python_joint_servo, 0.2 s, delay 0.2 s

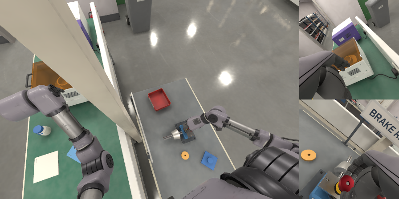R joints -39 49 117 77 -55 -77, 202 -342 126, 0 0 -100, 18 98 0, 33, tips 14 23 124, 23 71 126, 5 70 126, -12 43 56, -28 40 51. L joints 37 -10 99 -10 -99 -2, 608 214 429, 0 0 -100, -100 0 0, 96, tips 15 12 123, 26 -105 124, 5 -106 125, -16 -106 122, -40 -102 103. Torso joints 675. Base. Head -30 66. Camera 212 -30 945, 35 -20 -91, -50 -87 0
right.servo_j([-0.687, 0.857, 2.039, 1.343, -0.963, -1.336])
right.gripper.move(0.033)
right.move_thumb(0.014, 0.023, 0.124)
right.move_index(0.023, 0.071, 0.126)
right.move_middle(0.005, 0.070, 0.126)
right.move_ring(-0.012, 0.043, 0.056)
right.move_little(-0.028, 0.040, 0.051)
left.servo_j([0.642, -0.173, 1.729, -0.175, -1.722, -0.027])
left.gripper.move(0.096)
left.move_thumb(0.015, 0.012, 0.123)
left.move_index(0.026, -0.105, 0.124)
left.move_middle(0.005, -0.106, 0.125)
left.move_ring(-0.016, -0.106, 0.122)
left.move_little(-0.040, -0.102, 0.103)
torso.move(0.675)
base.move(0.000, 0.000, 0.000)
head.move(-0.524, 1.152)

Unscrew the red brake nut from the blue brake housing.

right.servo_j([-0.691, 0.857, 2.041, 1.340, -0.960, -1.329])
right.gripper.move(0.047)
right.move_thumb(0.015, 0.014, 0.124)
right.move_index(0.024, 0.079, 0.126)
right.move_middle(0.005, 0.080, 0.125)
right.move_ring(-0.012, 0.041, 0.060)
right.move_little(-0.028, 0.039, 0.054)
head.move(-0.523, 1.151)
